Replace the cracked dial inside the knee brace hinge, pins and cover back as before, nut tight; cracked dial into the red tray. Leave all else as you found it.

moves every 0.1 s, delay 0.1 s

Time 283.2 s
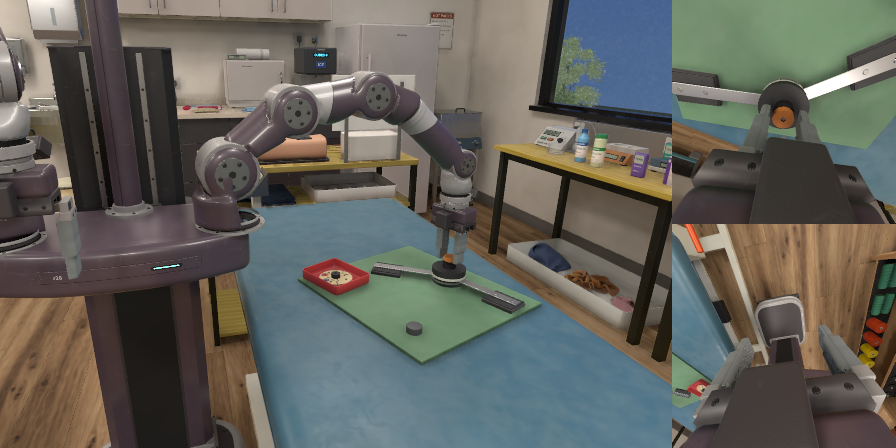C519 R407560378500600499405500470094e368470426 L566612515500600500439500579038e514514493

L500500499500471500500
L499501500500452500500
L499500500500444500500
L499499500500443500500
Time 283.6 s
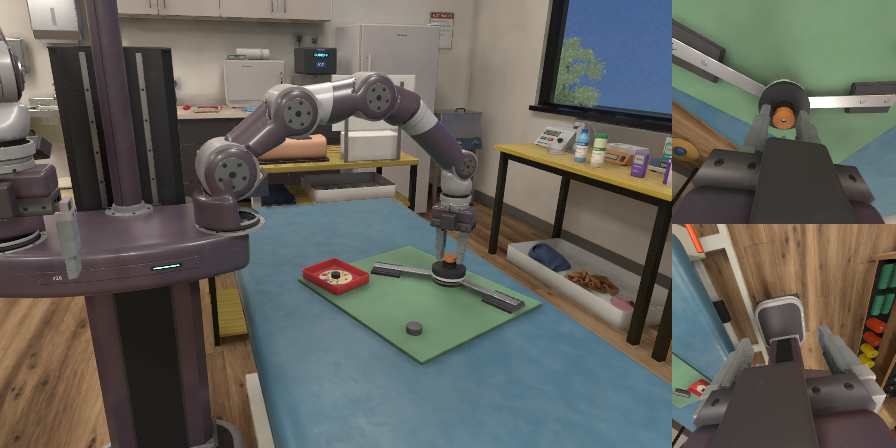C519 R407560378500600499405500470094e368470426 L566612515500600500409500542038e514514493

L499499499500443500500
L499499499499443500500
L499499499499443500500
L499498500500444500500
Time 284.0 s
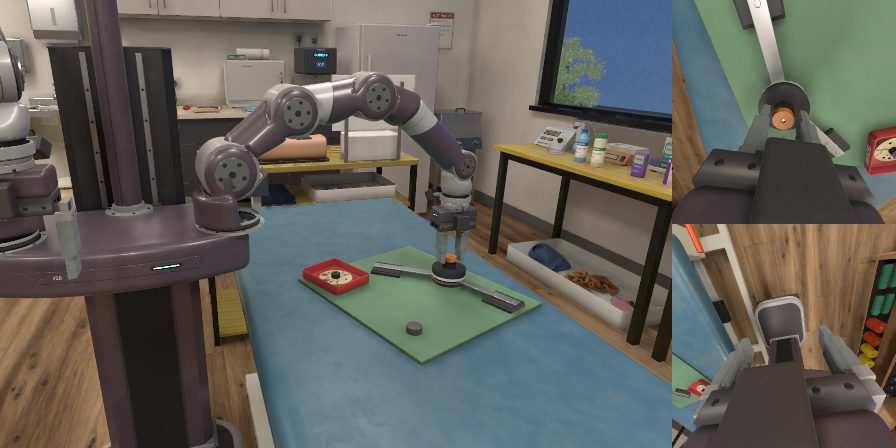C519 R407560378500600499405500470094e368470426 L566612515500600500408500462038e514514493

L499498500500444500500
L499498500499443500500
L499499500499443500500
L499499500500443500500
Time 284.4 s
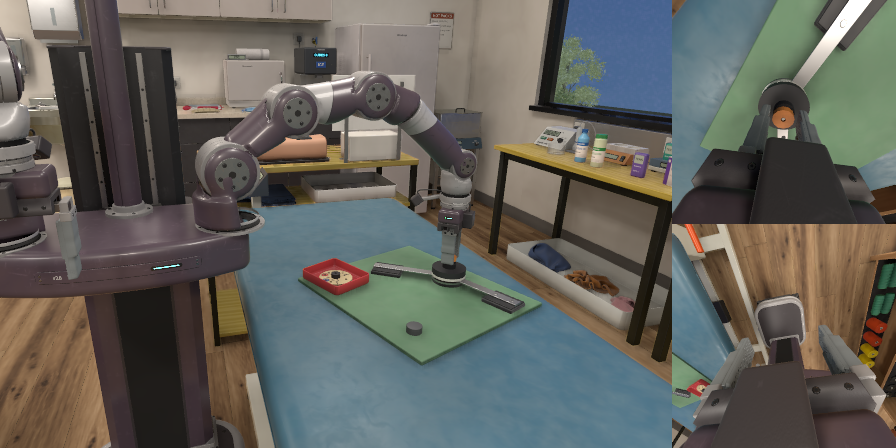C519 R407560378500600499405500470094e368470426 L566612515500600500465500407038e514514493

L499499499500443500500
L499499499499443500500
L499499500499443500500
L500499500499443500500
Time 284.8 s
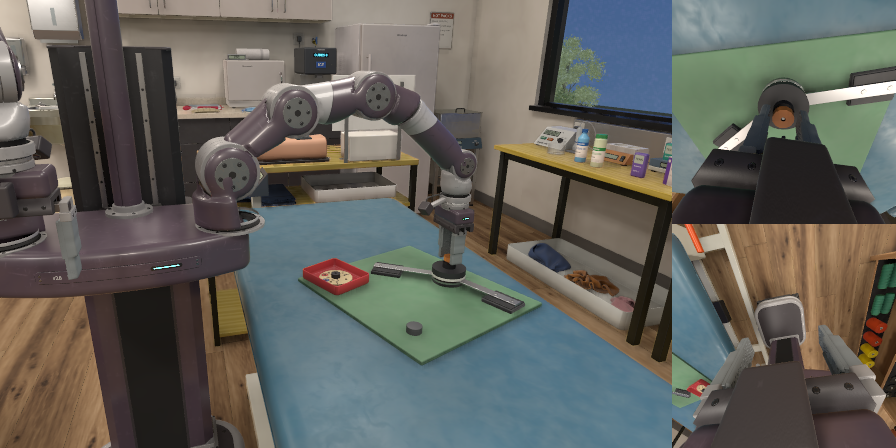C519 R407560378500600499405500470094e368470426 L566612515500600500544500410038e514514493

L500498500500443500500
L499498500500443500500
L499498500500443500500
L499499499499443499500
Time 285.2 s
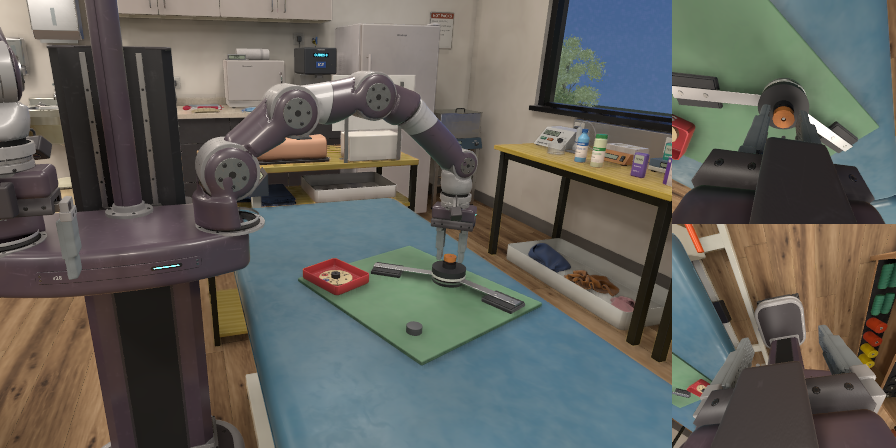C519 R407560378500600499405500470094e368470426 L566612515500600500596500472038e514514493

L499499499499444499500
L499499500499443500500
L499499500500443500500
L499498500500443500500
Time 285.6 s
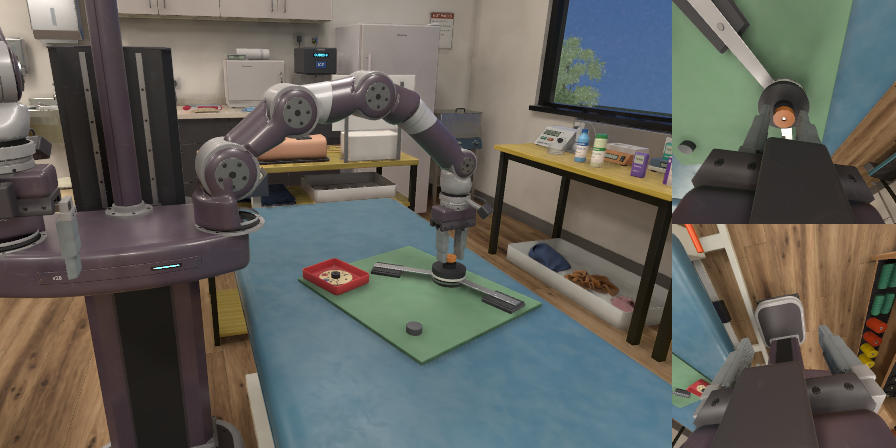C519 R407560378500600499405500470094e368470426 L566611515500600500586500551038e513514493

L499498499499444500500
L499499500499443500500
L500499500500443500500
L500498500500452500500
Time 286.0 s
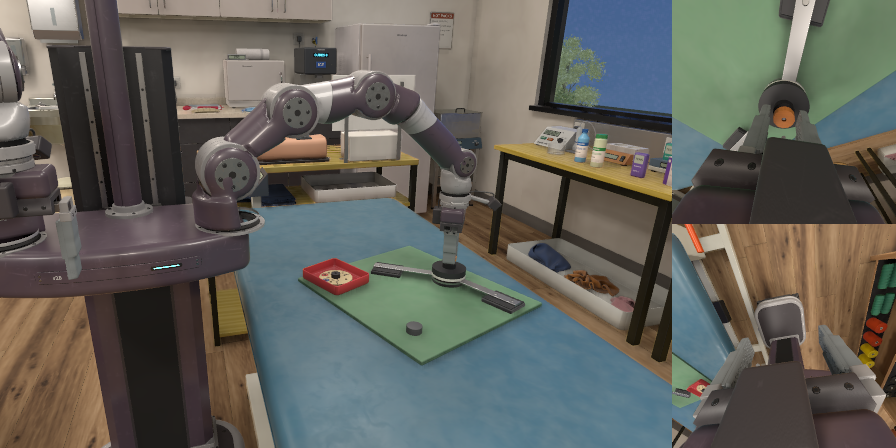C519 R407560378500600499405500470094e368470426 L566611515500600500521500598038e513514493

L499498499500473500500
L499499500500491500500
hold
L499499500500500500485
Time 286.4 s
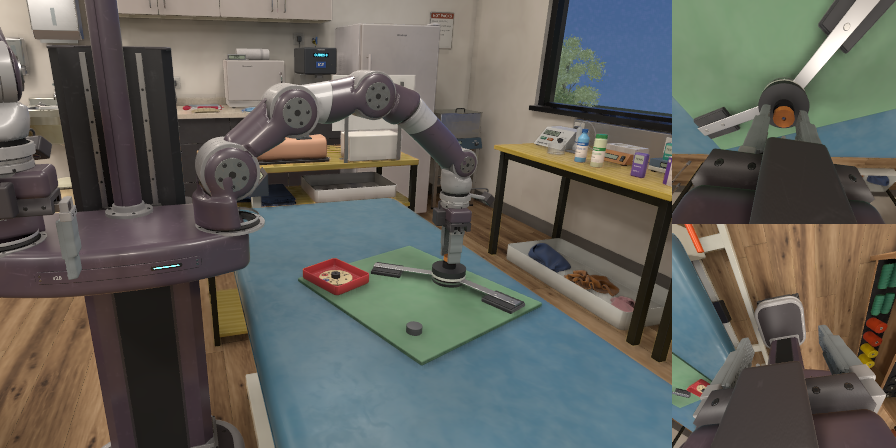C519 R407560378500600499405500470094e368470426 L566611515500600500487500599038e513513493

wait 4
L499499499500500500496
hold
hold
L499500500500502500500
L499501500500508500500
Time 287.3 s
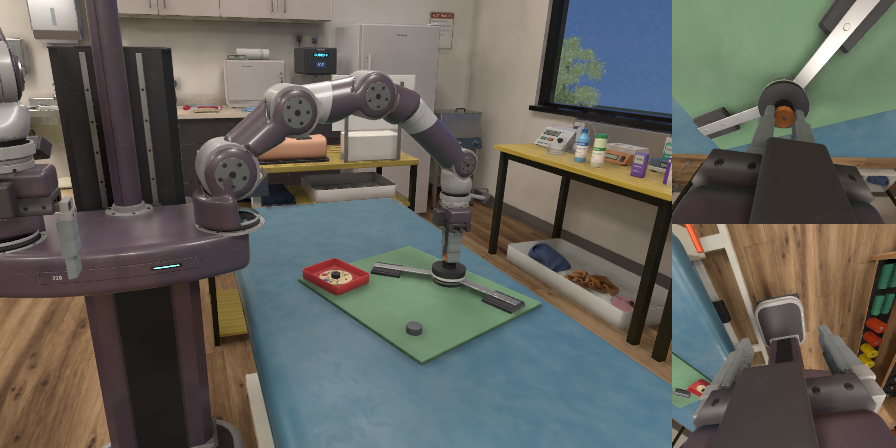C519 R407560378500600499405500470094e368470426 L566611515500600500487500599027e513514493

L499502500500526500500
L499502499500545500500
L499503499501555500500
L499503499501557500500
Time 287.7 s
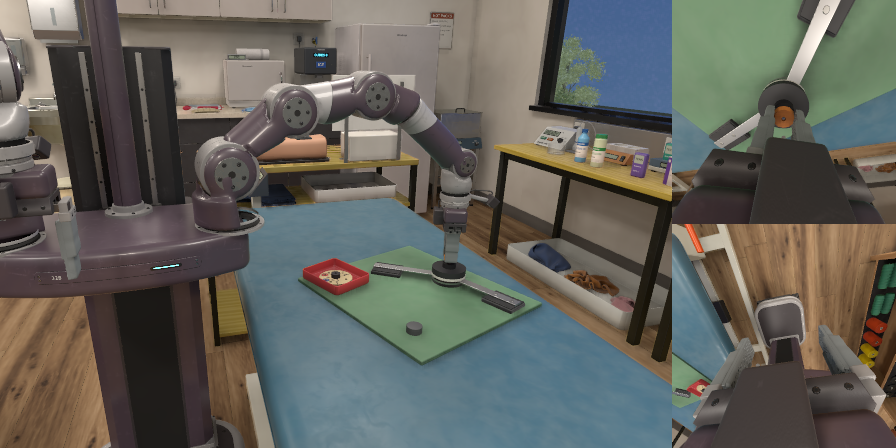C519 R407560378500600499405500470094e368470426 L566611515500600500521500598027e514514493

L499504499500557500500
L499504499500557500500
L499504499501557500500
L499504499501557500500
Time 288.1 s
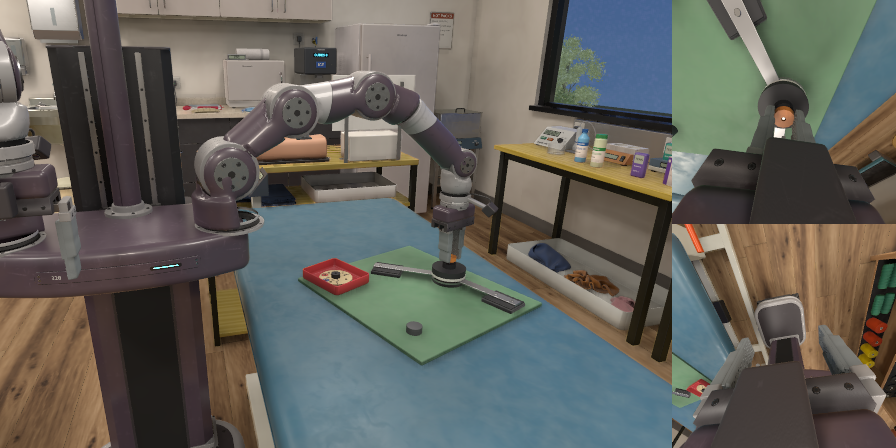C519 R407560378500600499405500470094e368470426 L566611515500600500586500552027e514514493

L499504499500557500500
L499504499500558500500
L499504499501557500500
L499504499501557500500
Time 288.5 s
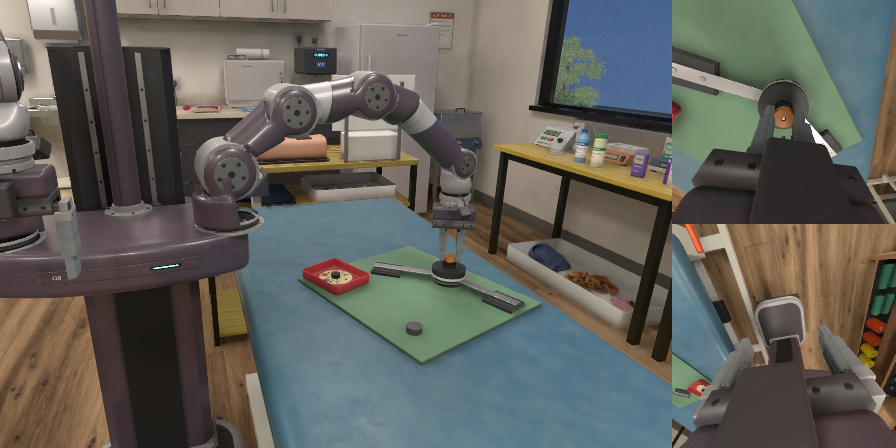C519 R407560378500600499405500470094e368470426 L566611515500600500596499472027e514514493

L499504499501557500500
L499504499501558501500
L499504499501557501500
L499504499500557500500
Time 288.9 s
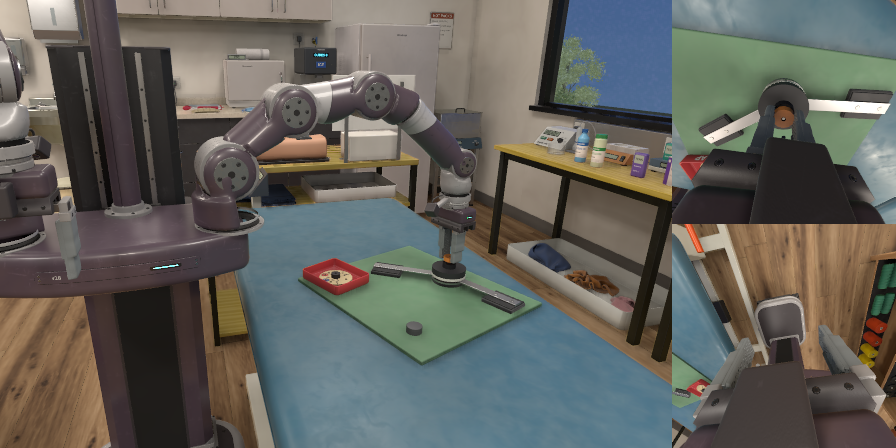C519 R407560378500600499405500470094e368470426 L566611515501600500546500411027e514514493

L499504499500557500500
L499504500501557500500
L499504500501557500500
L499504500501557500500
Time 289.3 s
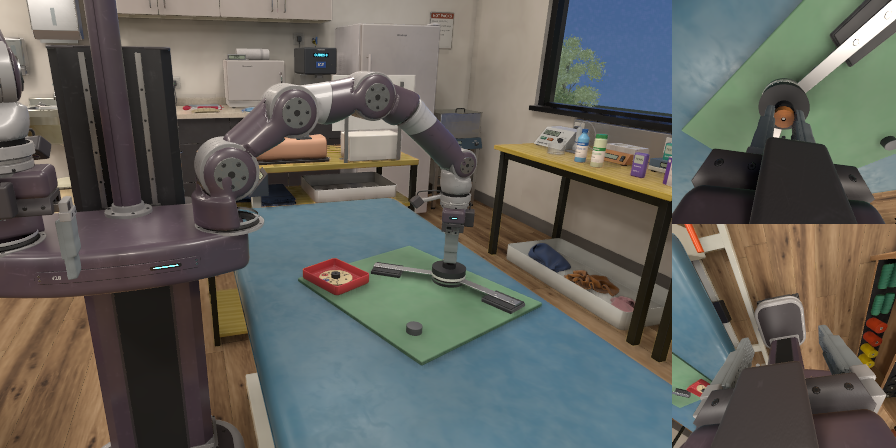C519 R407560378500600499405500470094e368470426 L566611515500600500467500406027e514514493

L499504500501557500500
L499504500501557500500
L499503500501558500500
L499503500501558500500
